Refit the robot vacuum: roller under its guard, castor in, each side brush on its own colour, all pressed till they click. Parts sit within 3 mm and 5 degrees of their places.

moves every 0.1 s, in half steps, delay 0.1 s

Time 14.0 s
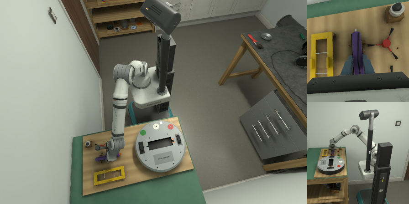C561 R425759289454587481478510597024e463657377

R522420505
R543412511
R572418516503500500500
R595434521506500501500
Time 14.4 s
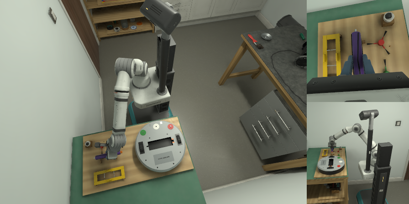C561 R431744291454587481478510597024e465651383

R607456524
R613470524504500502500
R615482527504500502500
R618490527
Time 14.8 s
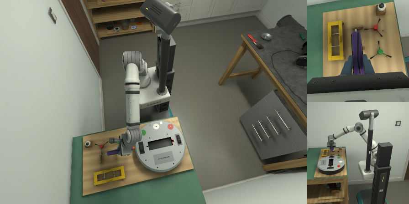C561 R453735295453587483478507597024e475646389

R618496527504500499500
R617498526506500501500
R617500526
R617504526503500500500
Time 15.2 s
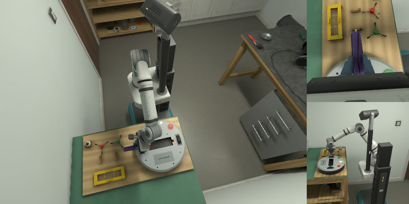C561 R477734301453587486478504597024e485645392

R617506526503500500500
R614508526504500502500
R604514523504500502500
R586518520503500500500
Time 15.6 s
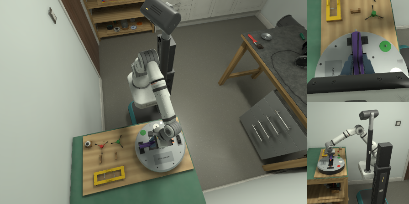C561 R500736306452587488478501597024e495647392

R554526513
R525528505502500499500
R507522502
R500508500
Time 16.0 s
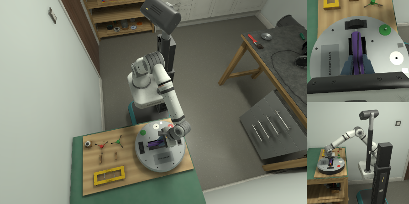C561 R510741308452587489478500597024e501650391

hold
hold
hold
R501512502
R501522502497500500500
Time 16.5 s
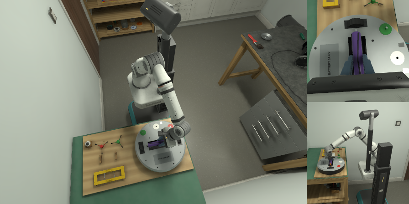C561 R510741308452587489478500597024e501650390

R501526502
R500520500
R500514500
R500506497
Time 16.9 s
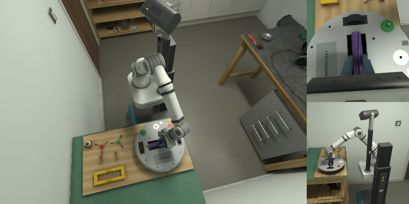C561 R510746309452587488478501597024e502651389

R500504500
R498504504
R500504503
R500506500
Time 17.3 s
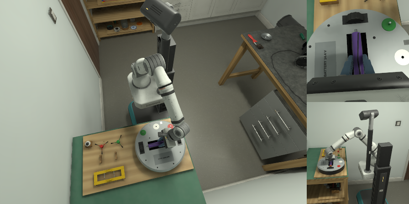C561 R510747309452587488478501597024e502652389

R500516500
R500522500500500500500
R500520500
R500514500
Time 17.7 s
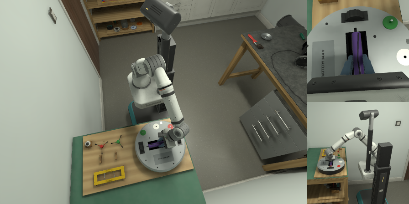C561 R510750309452587488478501598024e503653388

R500508500
hold
hold
hold
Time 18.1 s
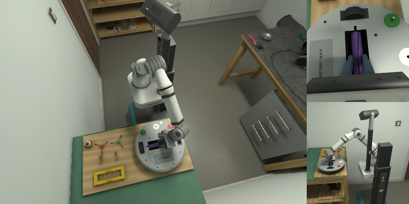C561 R510752309452587488478501597024e503653387

R498502501502500499510
R498502501502500499506
hold
hold
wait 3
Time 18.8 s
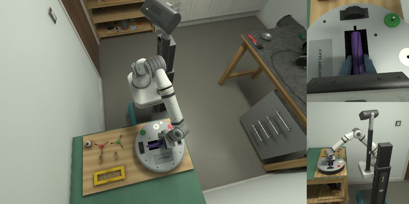C561 R510752309452587488478501597030e503653387

R500498500
R500486500
R500464500
R497446497
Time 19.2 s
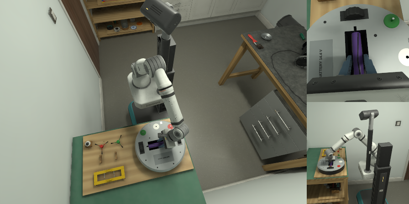C561 R510750309452587488478501598030e503653387

R488436492
R468442477498500501500
R441456460500500503500
R419474445500500503540
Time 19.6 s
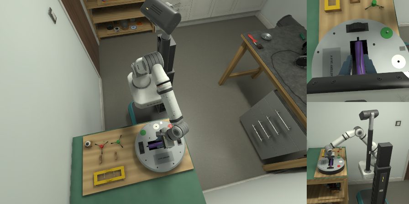C561 R506739306452587488478501598030e500650390

R407488437501500504540
R404498436499500506540
R404504436499500506540
R403504435498500504539
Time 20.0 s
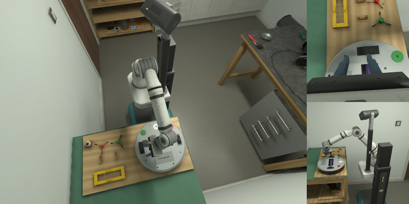C561 R488737293449585488478500598050e493653384

R403504435498500504500
R403506435498498504500
R404506434499498506500
R406504435499500506500
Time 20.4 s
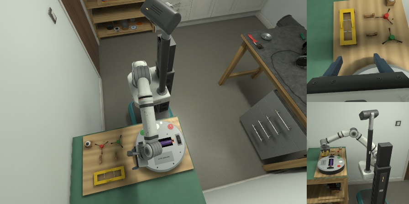C561 R468738280447584488477500597085e486659376

R408504438498500504500
R419504445498500504500
R433504456
R459502472
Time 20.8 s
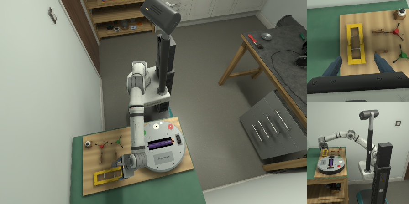C561 R450738268444582488478500598085e478669367

R480500488
R496498498498498501500
hold
hold
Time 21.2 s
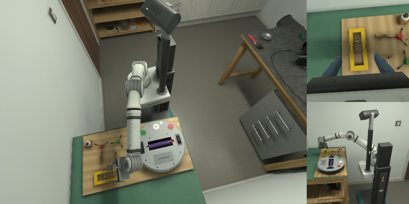C561 R446739266444582487477500597085e476672364

R486518496500500500488
R470540491
R454562488
R449566488
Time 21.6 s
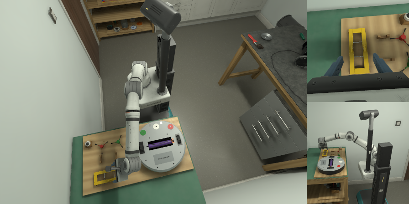C561 R442744265444582487477500597073e474674363

R457558491
R465546492
R475534495
R479530496
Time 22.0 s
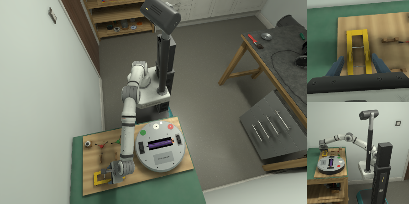C561 R434755263444582487477500597073e470680360

R485522497
R490512498
R496504498
hold
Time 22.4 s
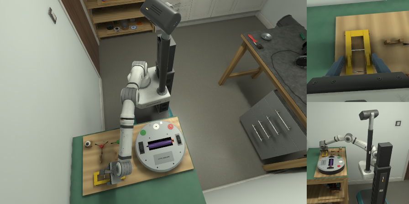C561 R431759262444582487477500597073e468683358

hold
R498500501500500500460
R500500500500500500460
R500500500500500500460
R501498502500500500460
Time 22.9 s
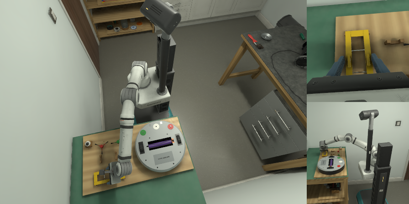C561 R431759262444582487477500597065e468683358

R501498502500500500460
R500500500500500500490
R500500500500500500490
R500500500500500500490
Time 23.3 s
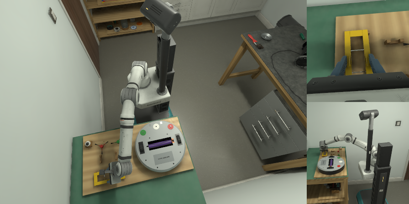C561 R431759262444582487477500597056e468683358

hold
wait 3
R500476500
R504450502
R516420510
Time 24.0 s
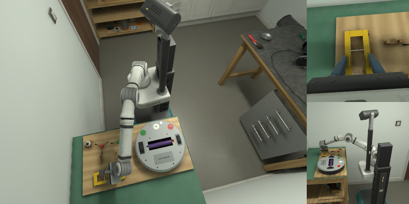C561 R431756262444582487477500597056e468683358

R531406519
R551408531
R570420541
R586440548
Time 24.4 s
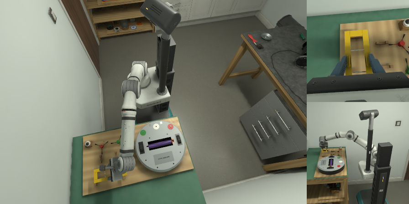C561 R438739267444582487477500597056e471673364

R594454555
R597470558501502502500
R599478558
R601488560
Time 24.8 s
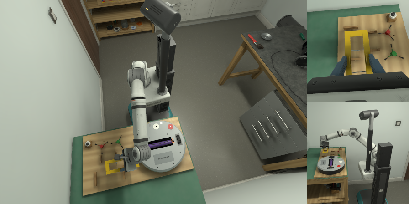C561 R457730278443581487477500597056e480660374

R602494561
R602498561
R601500560
R601504560
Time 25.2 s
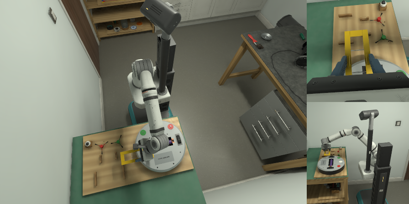C561 R478729290443581487477500597056e489653382

R601508560
R601510560
R597516558
R585524550
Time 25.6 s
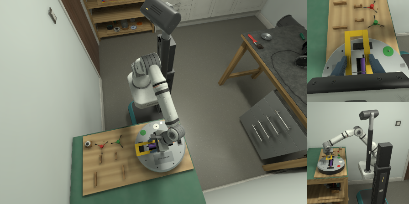C561 R499731302443581487478500597056e497650388

R566532539
R539540522
R516542510
R503528500
